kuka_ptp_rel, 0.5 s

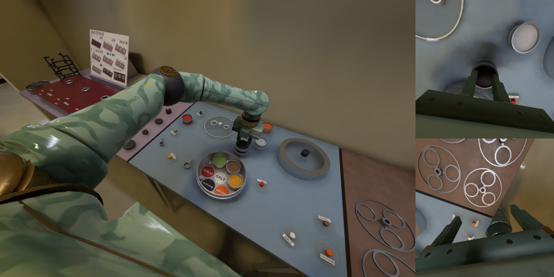R joints 118 88 -114 126 -125 107 -121, 340 -401 178, -1 0 -100, -82 -58 1, 110. L joints 95 15 -111 67 122 -84 75, 561 109 79, -1 1 -100, 0 -100 -1, 32. Torso joints 356. Base. Camera 129 39 552, 59 34 -73, 50 -87 0

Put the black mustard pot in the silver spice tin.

R: PTP_REL {A1 -0.04, A2 -0.08, A3 -0.06, A4 -0.13, A5 0.05, A6 -0.12, A7 0.00}
L: PTP_REL {A1 9.55, A2 13.04, A3 -2.64, A4 31.55, A5 -2.68, A6 0.67, A7 16.89}
L: GRIP(35.4)
